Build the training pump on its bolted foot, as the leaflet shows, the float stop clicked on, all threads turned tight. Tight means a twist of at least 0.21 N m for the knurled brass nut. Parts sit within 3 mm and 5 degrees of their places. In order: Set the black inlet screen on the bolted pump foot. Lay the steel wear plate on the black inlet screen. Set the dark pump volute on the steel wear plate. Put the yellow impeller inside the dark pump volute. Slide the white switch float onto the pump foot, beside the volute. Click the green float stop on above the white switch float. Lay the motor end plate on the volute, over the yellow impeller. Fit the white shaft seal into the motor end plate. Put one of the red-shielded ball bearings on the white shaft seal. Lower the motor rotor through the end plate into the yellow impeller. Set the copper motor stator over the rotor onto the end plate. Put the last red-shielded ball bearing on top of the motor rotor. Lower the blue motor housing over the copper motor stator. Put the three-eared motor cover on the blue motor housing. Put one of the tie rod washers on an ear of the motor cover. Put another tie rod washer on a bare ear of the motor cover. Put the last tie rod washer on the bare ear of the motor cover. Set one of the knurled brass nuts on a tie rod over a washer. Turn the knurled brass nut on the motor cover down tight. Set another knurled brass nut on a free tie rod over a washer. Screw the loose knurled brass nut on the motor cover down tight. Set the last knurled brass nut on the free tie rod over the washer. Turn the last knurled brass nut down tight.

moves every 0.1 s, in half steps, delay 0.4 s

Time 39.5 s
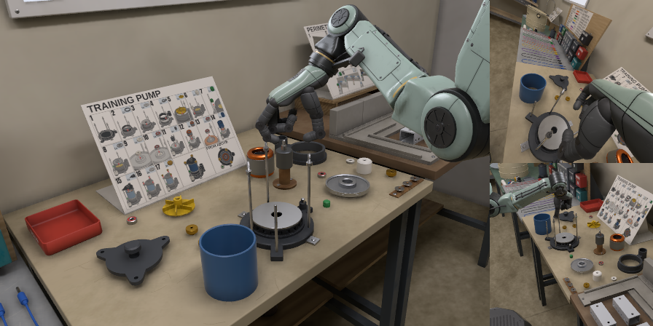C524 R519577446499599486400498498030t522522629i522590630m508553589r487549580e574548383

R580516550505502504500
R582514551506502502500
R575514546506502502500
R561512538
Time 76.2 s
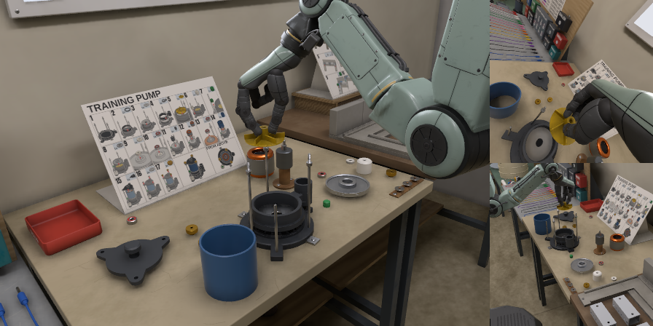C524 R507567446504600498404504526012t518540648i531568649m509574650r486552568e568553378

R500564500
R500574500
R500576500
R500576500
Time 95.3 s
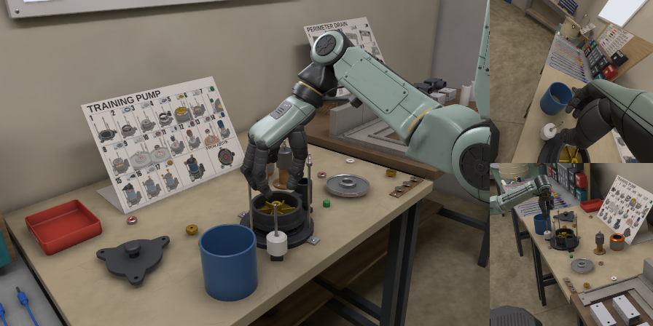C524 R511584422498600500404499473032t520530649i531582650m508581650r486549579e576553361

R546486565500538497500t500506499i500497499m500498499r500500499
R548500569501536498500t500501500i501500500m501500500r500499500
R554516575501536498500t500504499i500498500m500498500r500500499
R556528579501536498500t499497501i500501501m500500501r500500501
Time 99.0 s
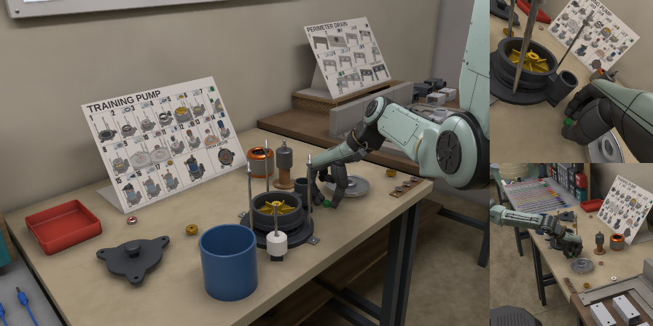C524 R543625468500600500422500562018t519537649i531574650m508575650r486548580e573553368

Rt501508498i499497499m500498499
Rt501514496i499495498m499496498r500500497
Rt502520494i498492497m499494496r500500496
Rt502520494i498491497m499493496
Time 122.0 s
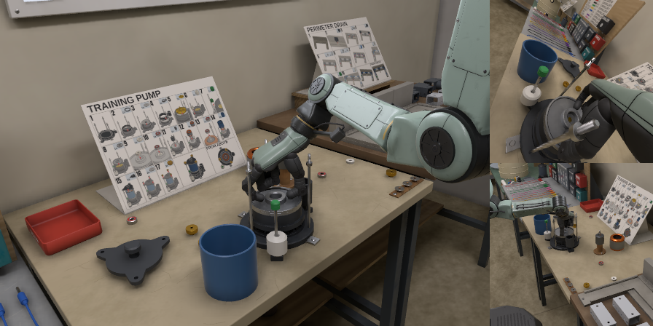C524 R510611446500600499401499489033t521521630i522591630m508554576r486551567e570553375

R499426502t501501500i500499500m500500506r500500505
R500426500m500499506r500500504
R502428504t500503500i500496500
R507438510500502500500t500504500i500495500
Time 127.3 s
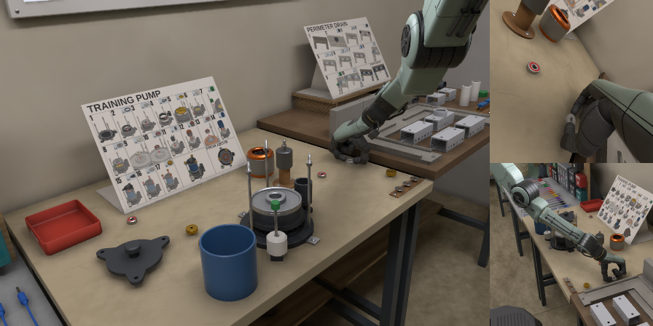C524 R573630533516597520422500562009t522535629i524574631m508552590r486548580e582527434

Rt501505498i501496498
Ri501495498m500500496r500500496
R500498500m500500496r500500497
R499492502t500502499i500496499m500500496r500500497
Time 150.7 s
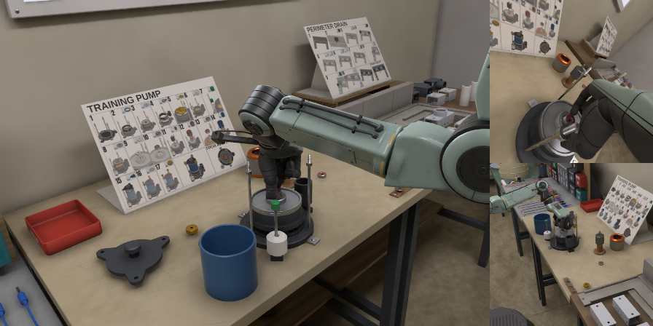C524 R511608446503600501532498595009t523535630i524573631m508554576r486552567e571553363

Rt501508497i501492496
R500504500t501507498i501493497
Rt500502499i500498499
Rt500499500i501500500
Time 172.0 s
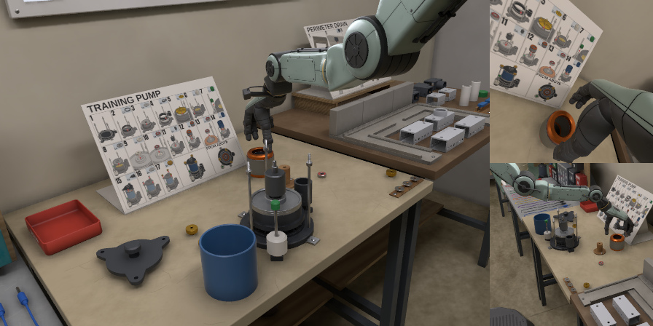C524 R504606521500600499463501593096t519499648i531614650m508614650r487549580e552526419

R500522500
R498516499
hold
R501502498
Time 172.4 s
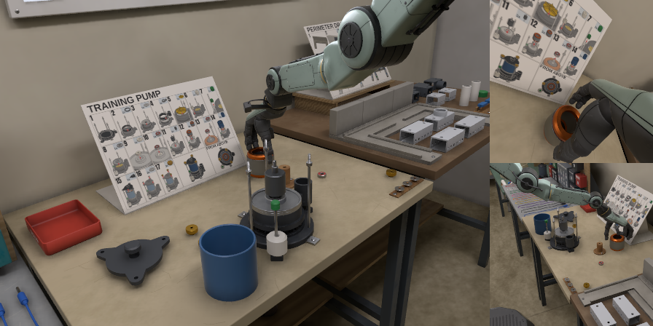C524 R504614521500600500463500593096t519499648i531614650m508614650r487549580e551522423

hold
Rt500503500i500498500m500498500
Rt500506500i500495500m500495500
Rt500506500i500495500
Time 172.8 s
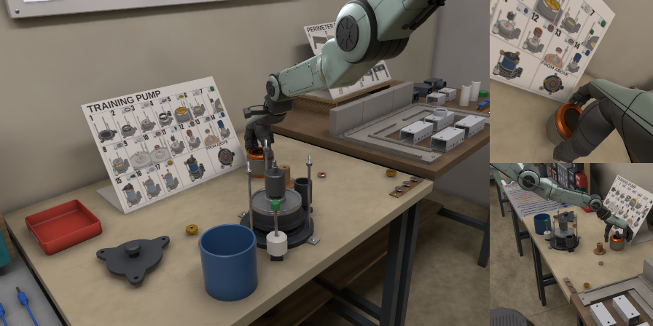C524 R503616521500600500463500593096t519499648i531614650m508614650r487549580e550521424

Rt500506500i500495500m500495500
Rt500506500i500495500m500495500
Rt500505500i500495500m500495500
Rt500501500i500495500m500495500
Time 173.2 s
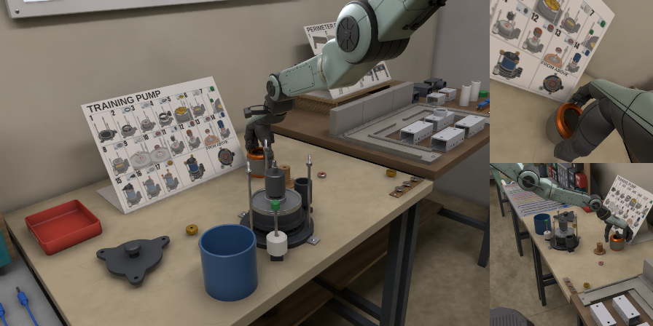C524 R504616521500600500463500593086t520504648i531609650m508609650r487549580e550521424

Rt500499500i500499500m500495500
Rt500508500i500497500m500497500r500500499
Rt501524499i499490500m500491499r500500497
Rt502538495i499483499m500485497r500500496
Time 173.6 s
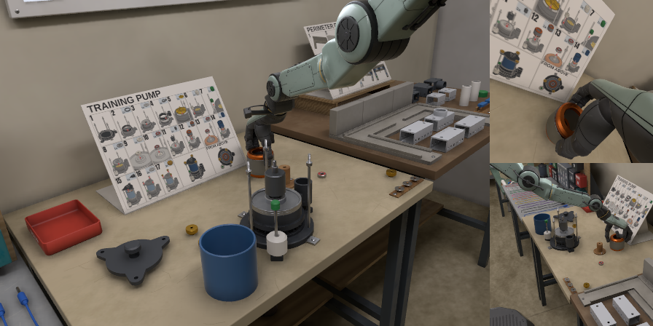C524 R504616521500600500463500593077t520508648i531604650m508604650r487549580e550521424

Rt503540494i499481499m500482497r500500496
Rt503540493i498479498m500480496r500500497
Rr500500497
R499498502i498479498r500500497
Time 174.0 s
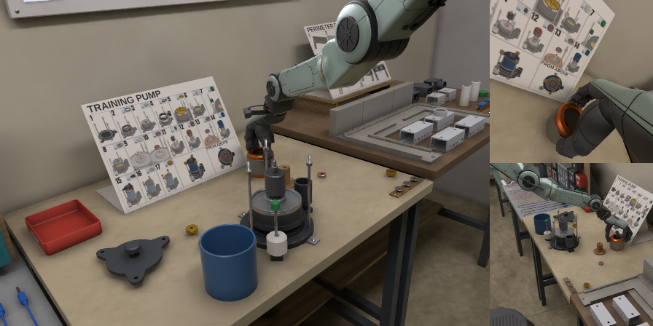C524 R504616521500600500463500593074t519510649i531603650m508603650r487549577e550521424

R499492502r500501497
R499484502r500501497
R499476502
R499464502t503540492r500501497
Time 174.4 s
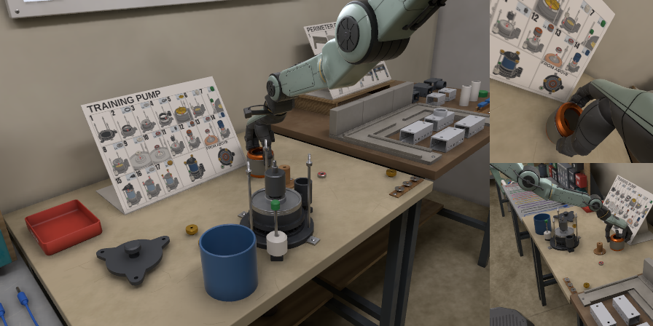C524 R504616521500600500463500593073t519510649i531603650m508603650r487549573e550521424

R499460502
R501458498
R500470500r500501499
hold
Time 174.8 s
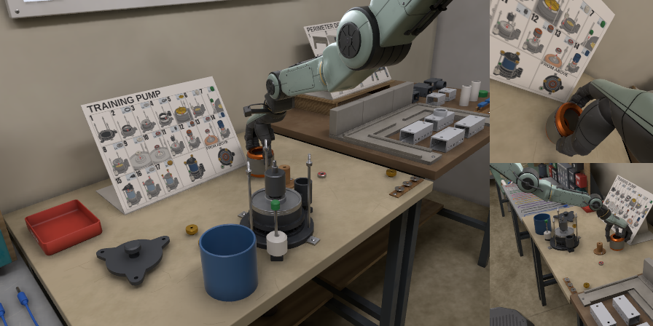C524 R504613521500600500463500593073t520511649i531603650m508603650r487550570e552524421

hold
hold
R501488498
hold
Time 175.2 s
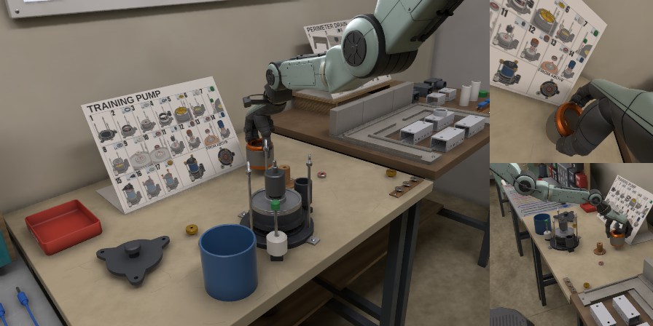C524 R504609521500600500463500593073t520511649i531603650m508603650r487551568e552526419

R501478498
R500458497
R500438490500498500500
R501426478500496500500
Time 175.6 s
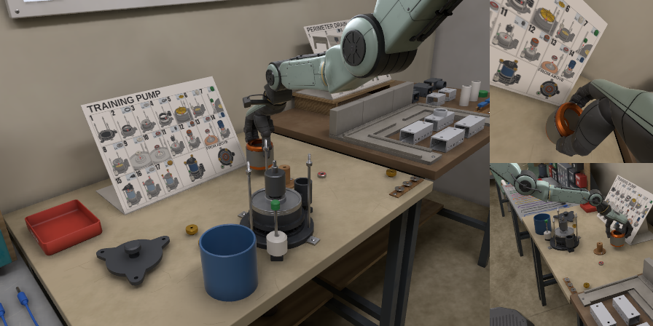C524 R504609521500600500463500593073t520511649i531603650m508603650r487551568e552526419

R504420471500496500500
R504418461500494500500
R504422451498492499500
R507426440498490499500
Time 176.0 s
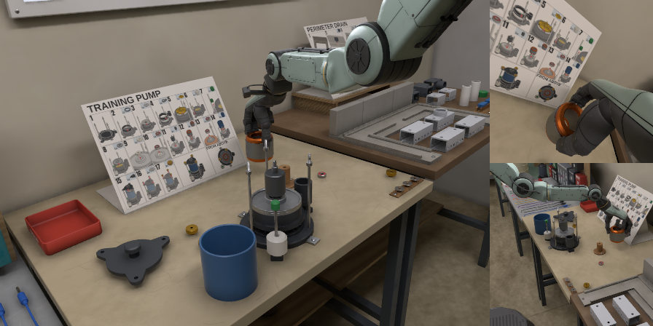C524 R504599519500600500462500593073t520511649i531603650m508603650r487551568e554530414

R508424432498488499500
R507424423497488500500
R506426418497486500500
R507432413497484500500
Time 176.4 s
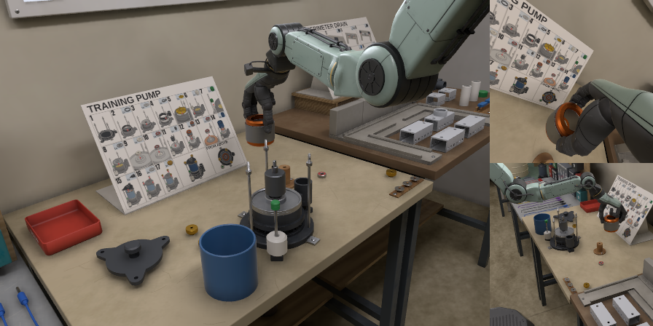C524 R505583509500600500457500590073t520511649i531603650m508603650r487551568e558537406

R508438409498484499500
R509444404497482498500
R509454400496482499500
R511462398497482500500
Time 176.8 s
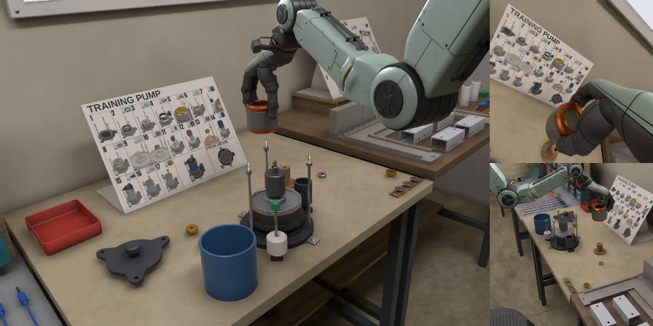C524 R506569491499600500448500586073t520511649i531603650m508603650r487551568e561543396

R509472394498482499500
R509480394498482499500
R509490400498484499500
R508506416498488499500
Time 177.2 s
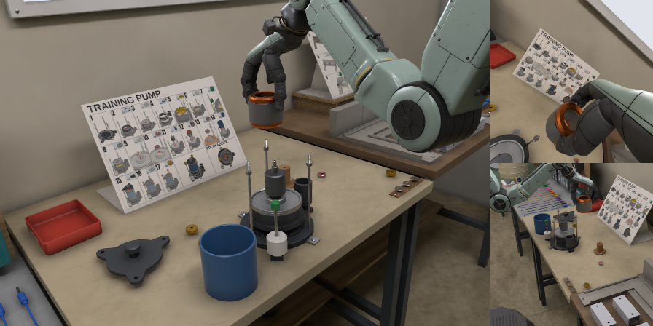C524 R508560470500600500438500578073t520511649i531603650m508603650r487551568e565548385

R505528446498492499500
R503548472497494500500
R503562490
R502560497
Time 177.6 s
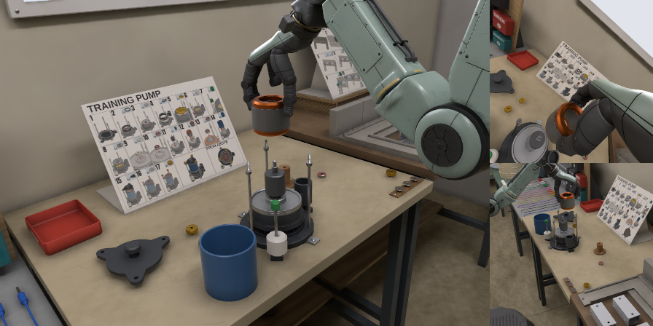C524 R509559449500600501429500571073t520511649i531603650m508603650r487551568e571552371

R501538498
R501518498
R501504498
R501500498
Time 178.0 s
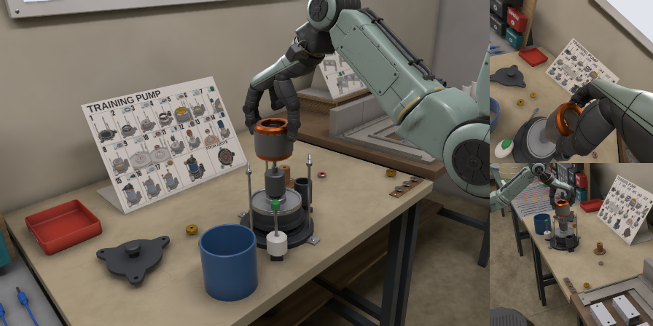C524 R510573446501600499427501569073t520511649i531603650m508603650r487551568e576553363

hold
R501494498
hold
R501492498
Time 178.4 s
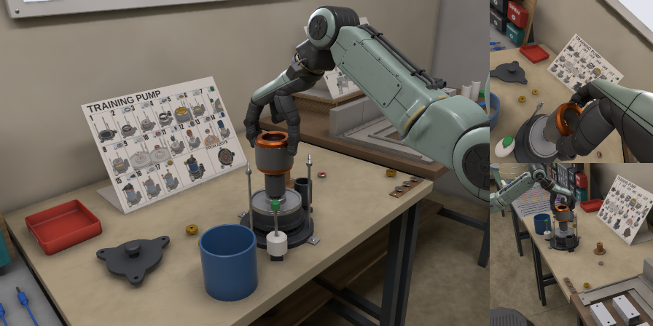C524 R510577446500600499427501569073t520511649i531603650m508603650r487551568e577553361

hold
hold
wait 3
R502490497
hold
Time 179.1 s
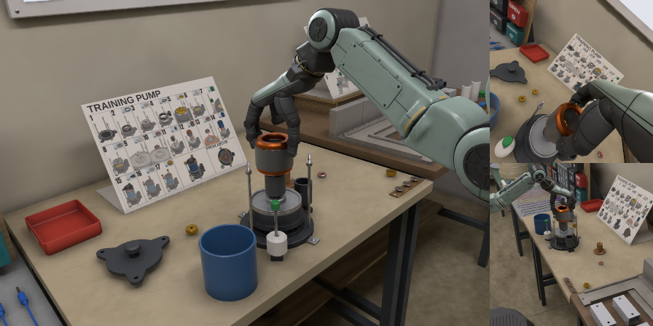C524 R510578446500600499427501569073t520511649i531603650m508603650r487551568e577553361

R501490498
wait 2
R501500498t501540492
R501508498501502498500
R501510498
R500508500
R500518500
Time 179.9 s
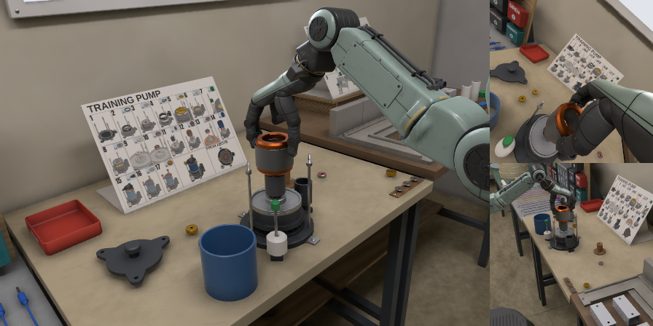C524 R510577446500600500427501569073t520511649i531603650m508603650r487551568e577553361

R501530498
R501538498
R501542498
R501532498
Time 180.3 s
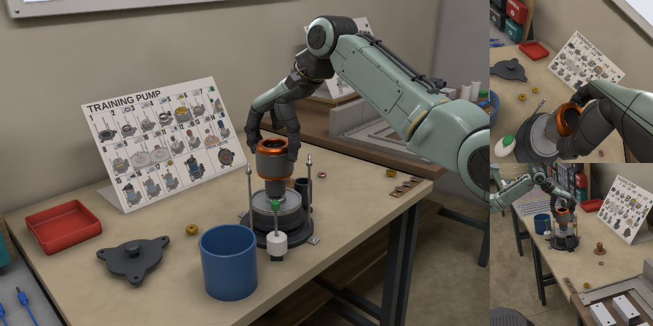C524 R510582446501600500428501569073t519511649i531603650m508603650r487551568e578553360

R501518498
R501508498
R501506498
R501504498
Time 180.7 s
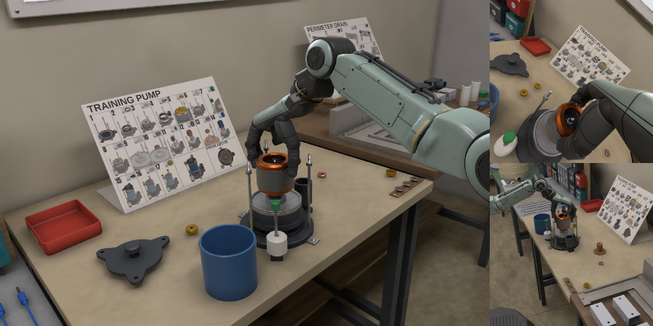C524 R510592446501600499428501569073t519511649i531603650m508603650r487551568e579553357

R501502498
R501498498
hold
hold
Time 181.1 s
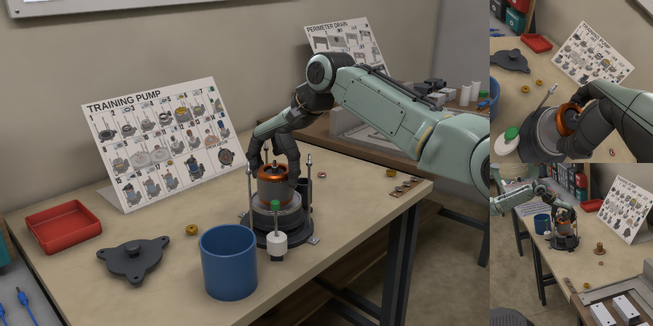C524 R510596446501600500428501569073t519511649i531603650m508603650r487551568e580553357

R500502500t501521498i499489500m500490499
Rt501500500i500499500m500499500
R501502498t500500501i500501500m500501500
Rt499500500i500501500m500501500
Rt500501500i500501500m500501500
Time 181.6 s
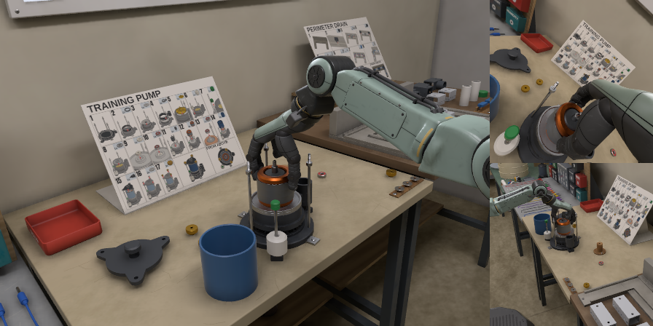C524 R510597446501600500428501569073t519511649i531603650m508603650r487551568e580553356

Rt500500499i500501500m500501500
Rt500496500i500505500m500505500r500500501
Rt501491500i499509500m500509500r500498505
Rt501490500i499510500m500511500r500499506
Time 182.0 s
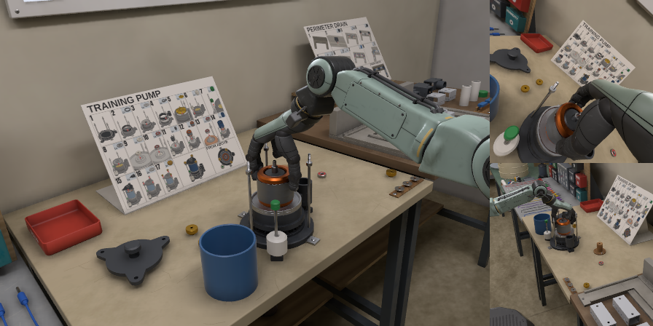C524 R510597446501600500428501569077t519508649i531605650m508604650r487551568e580553356

Rt501494500m500507500r500499506
Rt500498500i500502500m500502500r500499506
Ri500499500m500498500r500499505
R500490500t500501500i500498500r500499504
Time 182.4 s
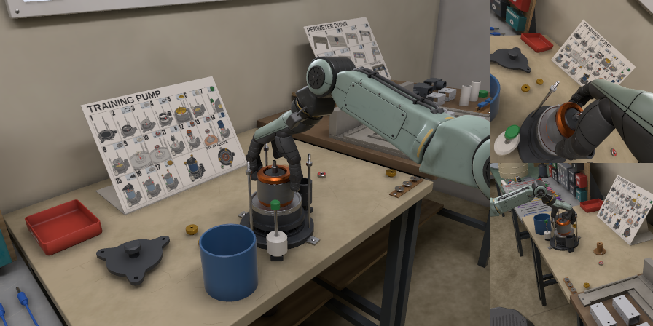C524 R510597445501600500428501569091t519502649i531612650m508612650r487550571e580553356

R500478500
R500462500
R500444500
R500434500
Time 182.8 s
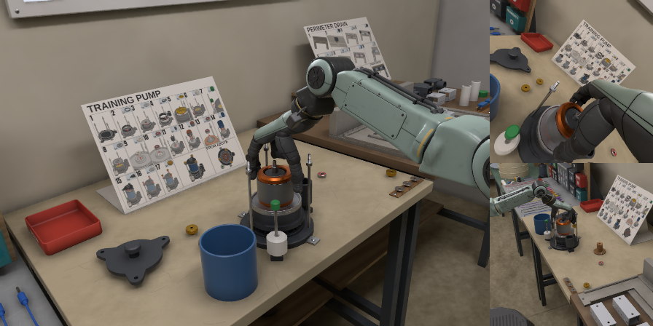C524 R510597445501600500428501569098t519498649i530615650m508615650r487549578e580553356

R500434500
R500442500
R499456502
R500474500
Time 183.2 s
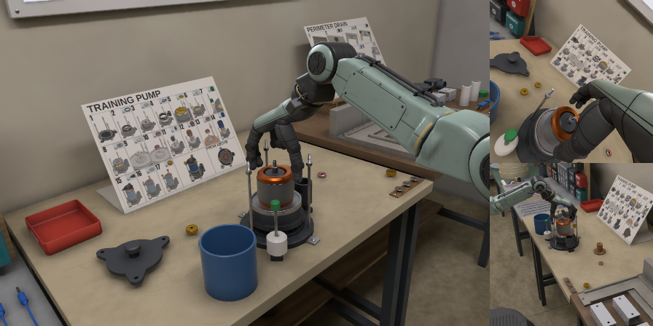C524 R510587445501600500428500569096t519499649i530614650m508614650r487548579e579553358

R500488500
hold
hold
hold
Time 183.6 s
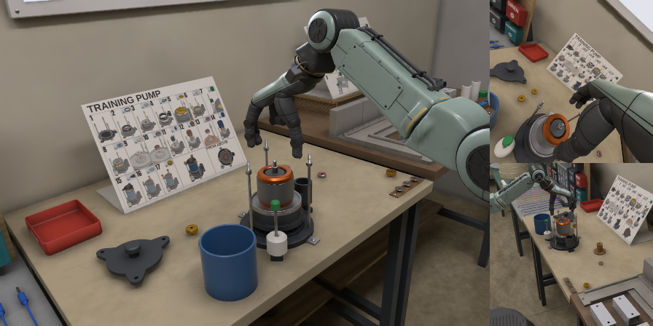C524 R510576446501600500428500569096t519499649i530614650m508614650r487548579e577553362

hold
hold
R499502502
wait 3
Rm500498500
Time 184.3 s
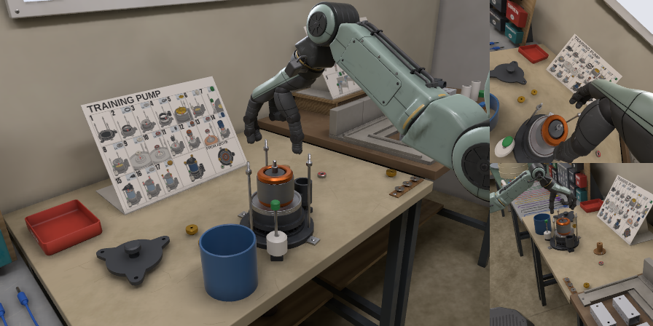C524 R510575445501600500428501569096t519499649i530614650m508614650r487548579e576553362

Rt500497500i497503500m499483497
Rt500493500i493507500m498453478
Rt500490499i492509499m499447456
Rt500492499i493507499m501464450
Rm502485468
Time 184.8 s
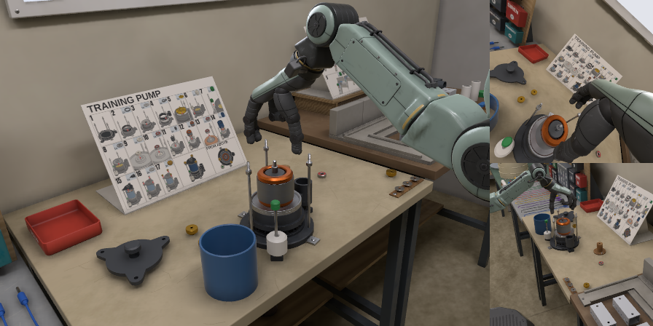C524 R510576446501600500428501569095t519498649i530615650m508609649r487548579e576553362

Rm501496488
Rm501498493
hold
R501494506t500507501i499497501
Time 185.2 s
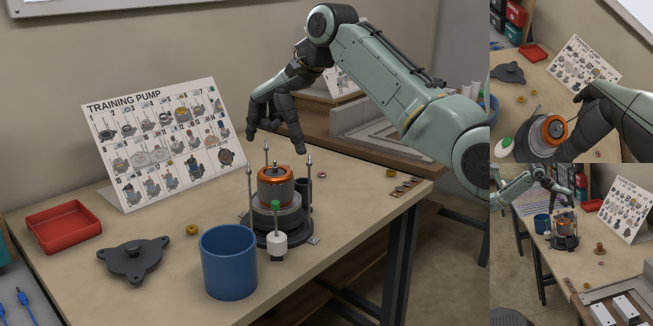C524 R510576446501600500428501569083t519487648i520625649m507554597r487548579e576553362

R504482515t500511501i499493501
R511480533500500503500t500513501i500490501
R518488553502502504500t500511500i500490500
R522502568t500510500i500491500
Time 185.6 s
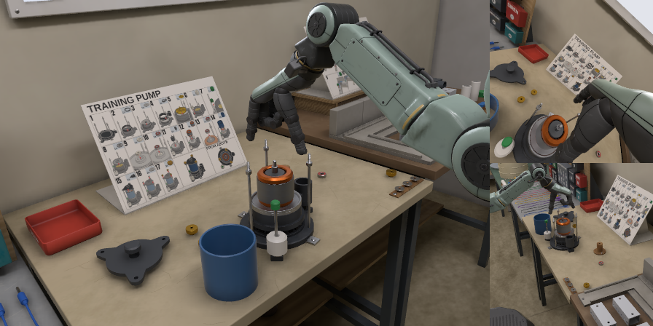C524 R510575446501600500428501569080t519489648i520624649m508552590r487548579e576553362

R525518573503502502500t500509499i500491500
R529532571t500510494i500490498
R530542564502502501500t501511487i500489492
R530550557t502510484i501490487
